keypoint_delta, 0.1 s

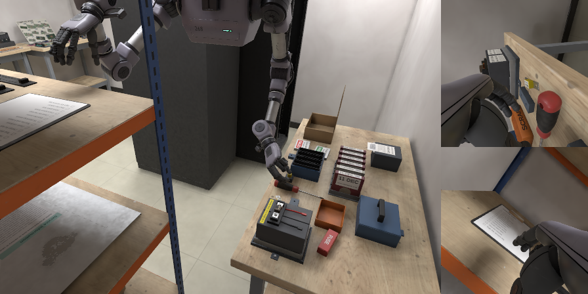R -408 212 833, -11 97 -23, -33 -26 -91, 96, tips 15 -12 123, 26 105 124, 5 106 125, -16 106 122, -40 102 103. L 272 686 905, 74 57 -36, 44 0 90, 46, tips 15 -16 124, 23 -77 125, 5 -77 125, -11 -40 66, -27 -38 59. Base. Camera 755, 0 52 85, 100 0 0

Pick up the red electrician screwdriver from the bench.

R500500500 L500500499498501497502501505t500500500i500500500r500500500l500500500 B500500500
